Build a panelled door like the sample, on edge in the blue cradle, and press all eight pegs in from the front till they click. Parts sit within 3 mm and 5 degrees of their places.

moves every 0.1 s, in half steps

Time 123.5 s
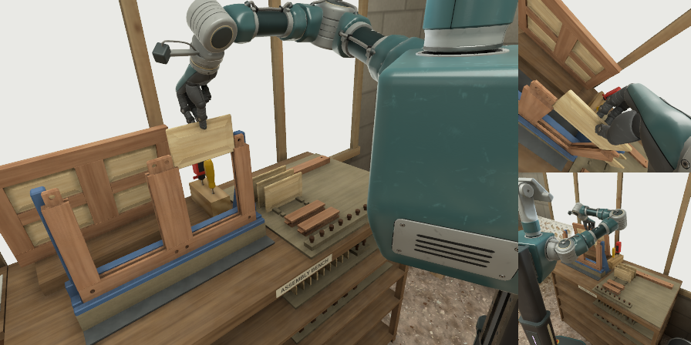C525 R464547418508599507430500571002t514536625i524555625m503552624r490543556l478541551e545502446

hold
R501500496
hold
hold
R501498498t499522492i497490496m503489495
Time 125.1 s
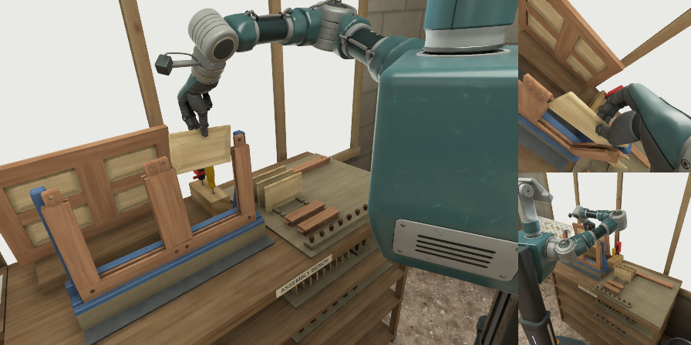C525 R464553418508599508430500572003t514536625i523554624m508553625r490543556l478541551e545503446

R500568496503502499500t501522492
R500570496503502499500
R502572494503502499500
R502572494502502501500e487530501
R501574496502502501500e489528502
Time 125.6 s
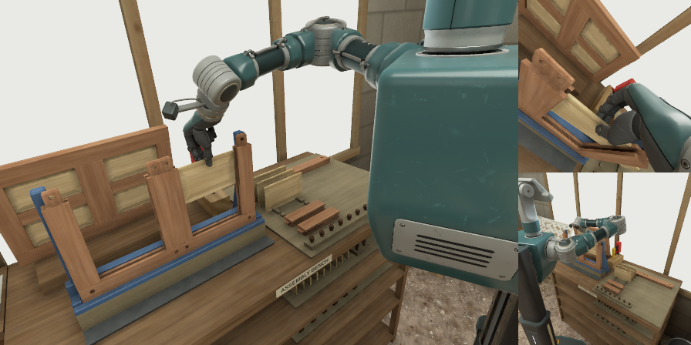C525 R463573418508599510432499573003t514536625i524554624m508553625r490543556l478541551e541512447

R501572496502502501500t502522492i498492497e489532502
R501572496502502501500e484536498
R501572496e485536499
R503566497503502499500e487532500
R506568496t504523491i499493497m498490495e489532500
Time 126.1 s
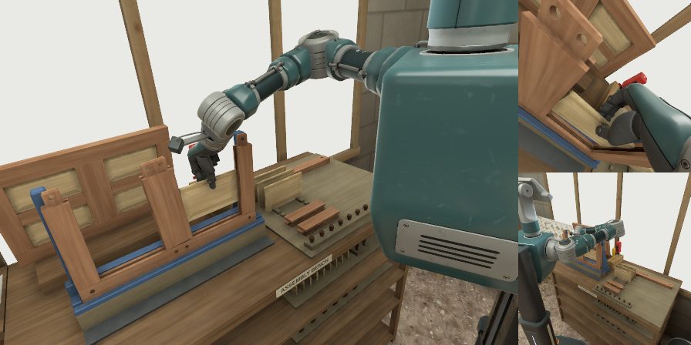C525 R463587418507599512433496574007t513534625i524557625m508555625r490543556l478541551e538519447

R503566497
R503554499
R505532498
R506528496t503521493i498492497m499490496
Rt501508498i499497499m499496499r500500501
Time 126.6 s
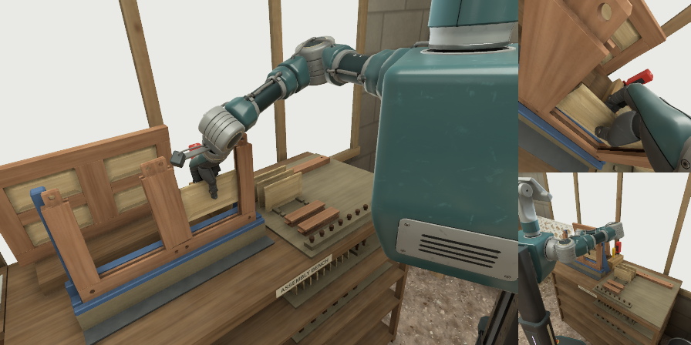C525 R463593418508599512433496574009t514532625i524557625m507556626r490543555l478541551e536522446

Rt500499500i500501500m500501500
Rt500499500i500502500r500500501
R506526496t500499500i500502500m500502500
Rt500500499i500503500m500503500r500500502
Rt500498499i500505500m500506500r500500503l500500501
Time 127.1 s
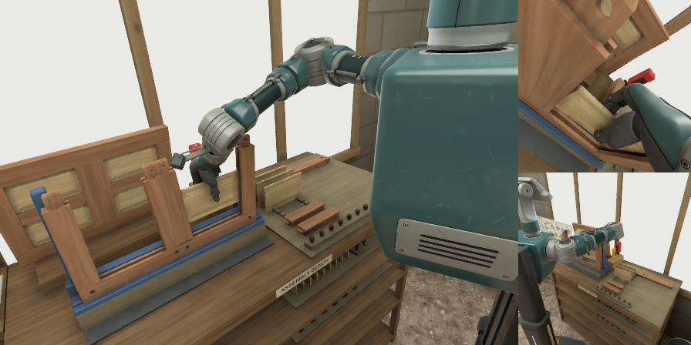C525 R463595418509599512433498574018t513526626i524560625m507559626r490543553l478541550e536523446

Rt501499498i500507500m500508499r500498509l501498503
Rt502502498i500504500r500498510l500499504
Rt502505498m499503500r500498515l501498505
Rt502507498r500500510l501499505
Rt502508499r500500508
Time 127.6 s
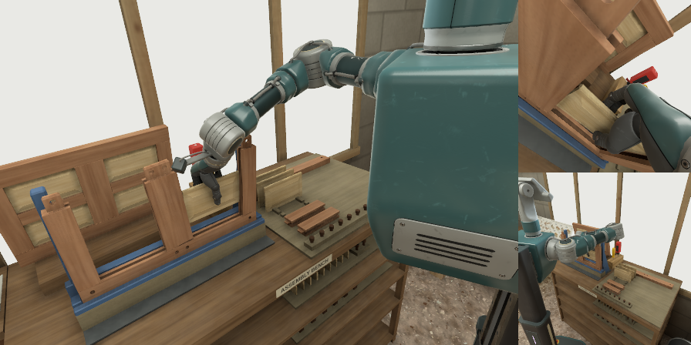C525 R463597418509599511433498574026t515524624i524565625m506565625r490541566l479539557e536524446

R501498496r500500506l500500503
R501494498t501508499r500499506
R501490498t501509499
R501482498
R501474498t500510499
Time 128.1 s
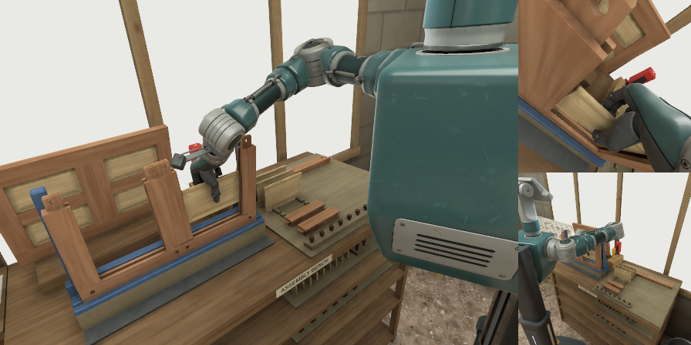C525 R463594418510599511433498574024t516526625i524564625m506565625r490541572l478539559e536523446

R501472498t500510498r500499502
R501478498r500499500
R499488497t499507498r500499498
Rr500499498
Rr500499497
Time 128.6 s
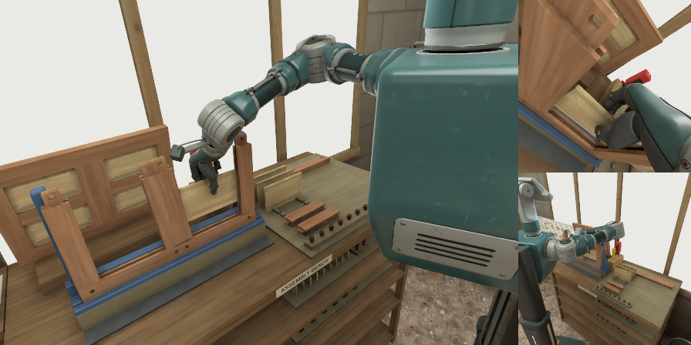C525 R463590418509599511433498574016t515534623i524564625m506565625r490540571l478539559e537521447

Rt500501500r500499498
Rt500497501i500503501m500502500r500500498
R501498496t500490501i500508501m500507500r500500498
Rt500482500i500513500m500513500r500500498
R501494496t500485500r500500498
R501492496r500500498
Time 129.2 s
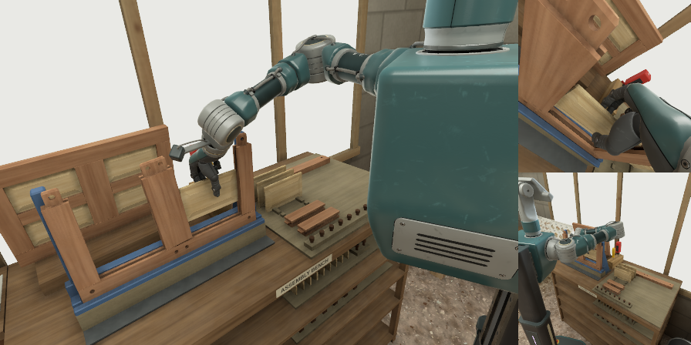C525 R463590418509599511433498574043t515518624i524576625m506577626r490540568l478539559e537521447

R503490497503498499500
R506490500507496498500
R512488502513492494500e501482498
R516488504518490492500
R518488504523486489500
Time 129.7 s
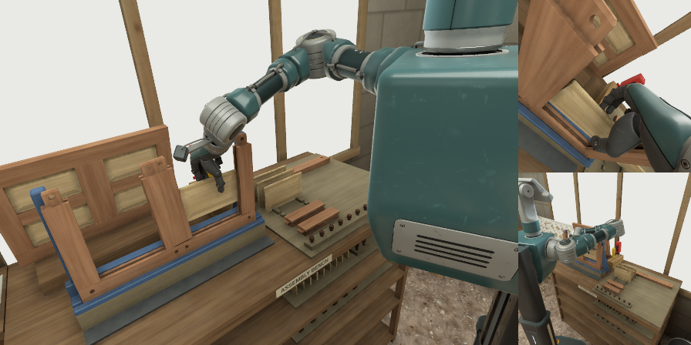C525 R465588419511598518430495571048t515515624i524578625m506579626r490540567l478539559e537518446

R519488507526484488500
R521490508526484488500
R521494506526484488500
R521498506526484488500
R519500505528484489500
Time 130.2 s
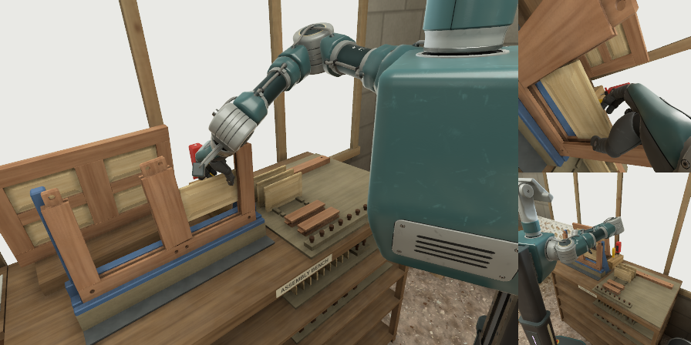C525 R471585423517588544419487557048t515515624i524578625m506579626r490540567l478539559e535515445

R519502505528484489500e486488491
R520504503526484488500
R520506503524486488500
R519506505523486489500
R517506506520488492500
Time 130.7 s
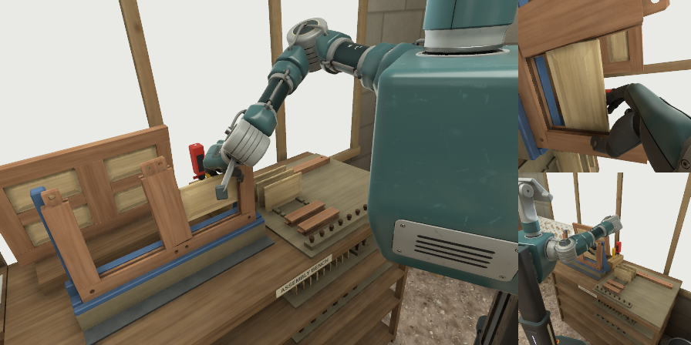C525 R475586425518575563411485543048t515515624i524578625m506579626r490540567l478539559e532513443

R516504504515492495500
R512504502508496496500
R506502500
hold
R503500499
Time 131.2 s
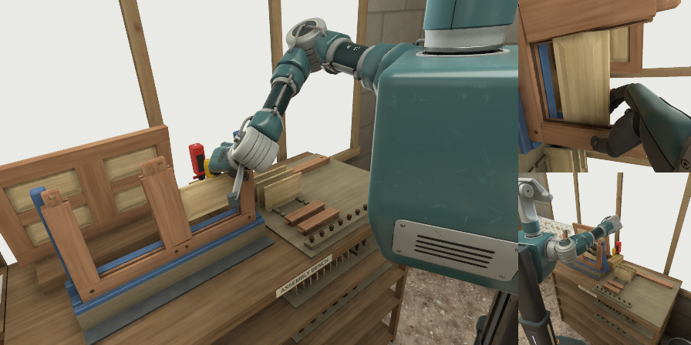C525 R478587427517569570408484537048t515515624i524578625m506579626r490540567l478539559e532513443

hold
hold
R501498498t500503500i500498500m500497500
R501498503t500505500i500495500m500495500
R502496505t500505500m500495500
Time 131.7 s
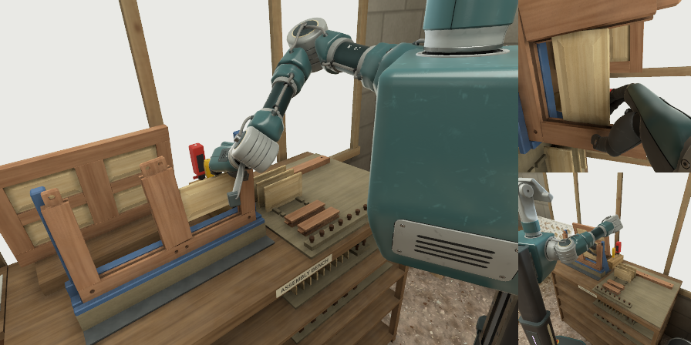C525 R478587428517569570408484537041t515519624i524575625m506575626r490540567l478539559e532513443

R502496505t500504500i500495500m500495500
R502498501t500503500i500496500m500496500
Rt500503500i500498500m500498499
R503500497t501517496i499492498m500491497r500501498l501500499
Rt500503500i500496500m500495500r500501500l501500500
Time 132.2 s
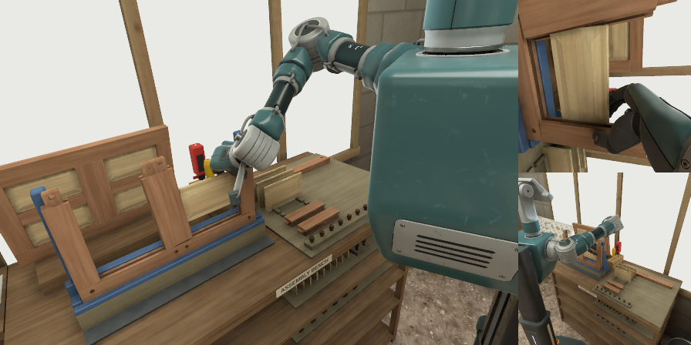C525 R479586428517569570408485537026t516526623i524568625m506567624r490540566l479539559e534513444

R506500496t500497501i500497501
R506500496t500501500i500500501m500501501l500500501
Rt501516496i499494498m500495498r500500498l500500499
Rt503531490i498488496m500489495r500500497l500500497
Rt503535486i498482494m499486493r500500497
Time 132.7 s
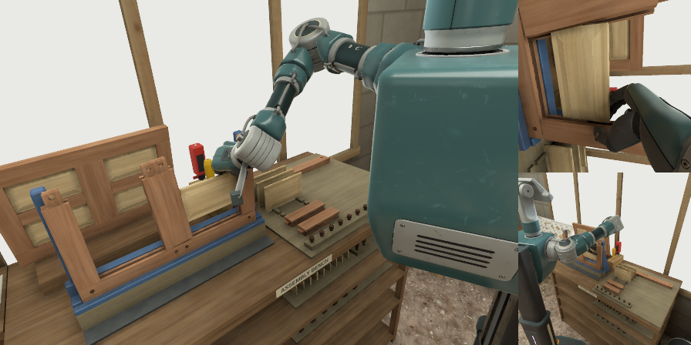C525 R480587428517569570409485537019t516531623i523568625m506563623r490540564l479539557e534513444

Rt502527489i498484495m499489495r500500497l501501497
Rt502526489i499483495m499487495r500500497
Rt501523491i499488496r500500497l501501498
Rt501522491r500500497l500500498
Rm499488495l500500498
R503500499t500521492i499490497m500489496r500501497l500500498
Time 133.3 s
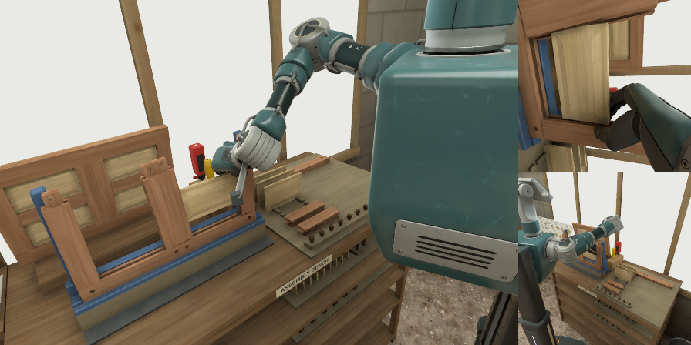C525 R480587428517569570409485537015t517533623i523563624m506562624r490540559l479540553e534513444

Rt500520493l500501498e499494497
Rt500519493m500490496r500501498
Rt499518493i499491497r500501498l500501499
Rt499517494m499491496l500501499
Rt499516494r499501499
Rr499501499
R503500499t500521492i499489497m499489495
Rt501532485i498484494m499484492r500501500
R505500498t502533484i498483493m499483491
Rt502535484i498481493m498481491
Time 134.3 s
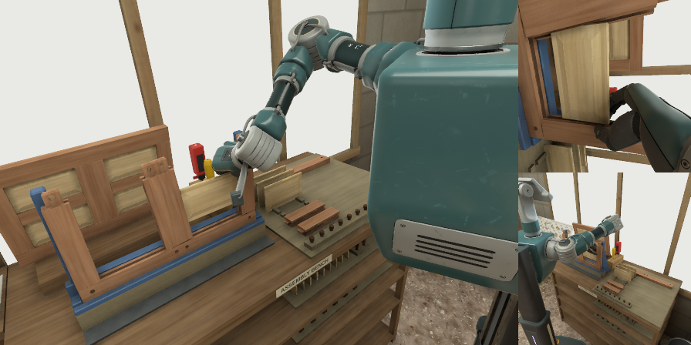C525 R480586428517569570409484537014t517533623i522563624m507562624r490543556l478542551e533512443

Rt501534484
Rt501533484i499483494m498480490
Rt502528487i500493497m500480490
Rt500524489i500495498m499482491
Rt499521491i499497499m495485493
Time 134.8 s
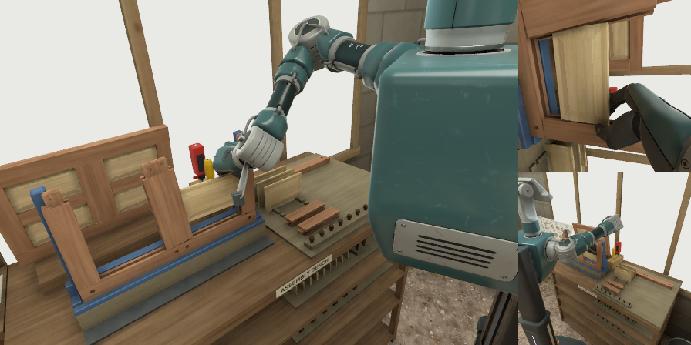C525 R480587428517569570408484537009t516536622i523557623m510563625r490543556l478542551e534512443

Rt499515494i500498499m497489495
R500498500t500505499i500499500m500496499
R498498499t501500500i500499500m502500500
Rt501499500i500500499m501501500
R498500499t500499500i500501500m501503500
R497500497t500498500i500502500m501504500
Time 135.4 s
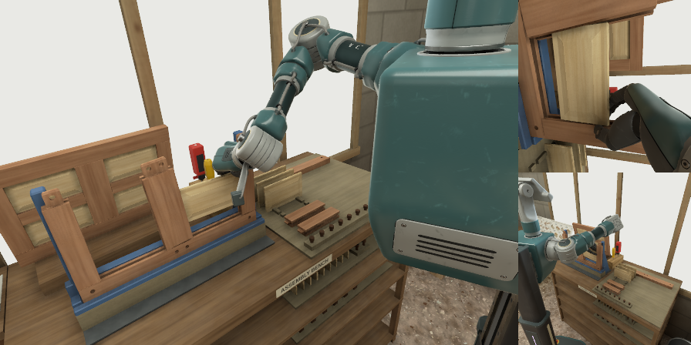C525 R480587428517569570409484537014t517533623i523559623m509564625r490543556l478542551e533512443

R493500495t499494500i501507501m501506500r500499501l500499501
R490500492500502500500t499490501i501511501m499506500r500500503
R489502489498504499500t498489501m497504500r500500504l501498505
R489502489495508502500t499494501i500505501r500499503l500499503
R490504492492512504500t499499500r500497504l501499506
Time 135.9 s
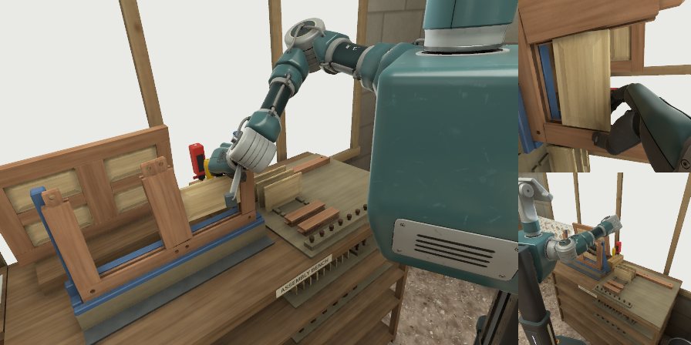C525 R478587426519570568410485540035t515521624i524571625m508571625r490542560l478540555e531513442

R491504495490516505500t500501500m499500500r500498504
R493506495488520504500t500503500i500498500m499498500r500499505l501499504
R493506497487522506500t500505500r500500503
R494506498487520506500t500501500r500500502
R494508498487520506500t500505499i500497500m500497499
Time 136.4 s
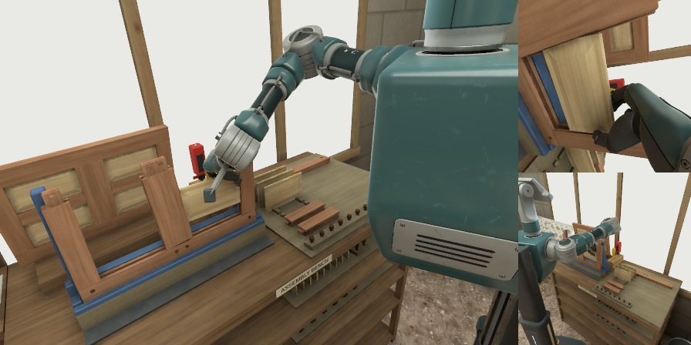C525 R476589426526578558418486555029t515525624i524569625m506570625r490540565l479539559e530517442

R494508498487522506500t500499500i500500501m500499500
R496508499488520504500i500501500m500501500
R496506500488518504500m500501501e500504500
R498504499492514504500
R499502497495508502500
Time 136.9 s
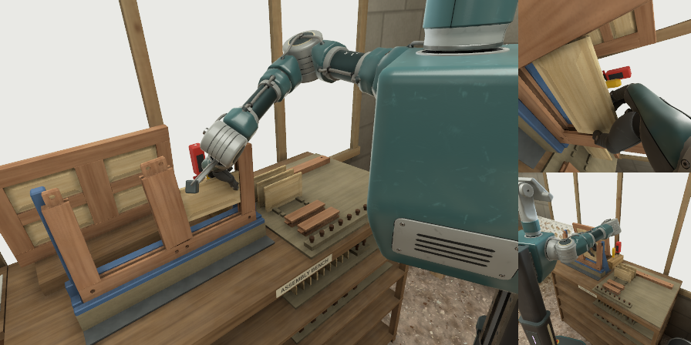C525 R475592426532585543430490571030t515524624i524569625m506569626r490540566l479539559e529519442

R500502496497504501500
hold
hold
R501498498
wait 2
R500500500
R497500503
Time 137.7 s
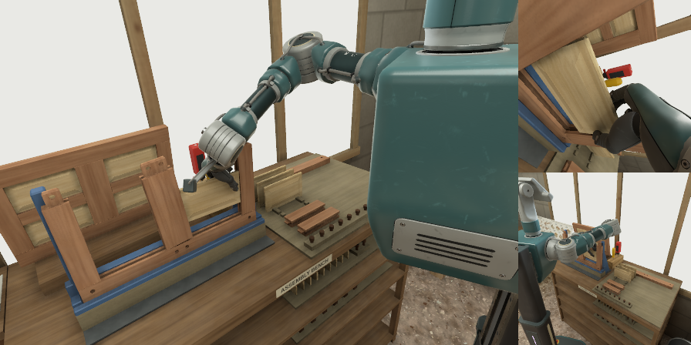C525 R475592426532586541432491572030t515524624i524569625m506569626r490540566l479539559e529519443

R496498505
R496498505
R497498503
R497500503
R497500503t499503500
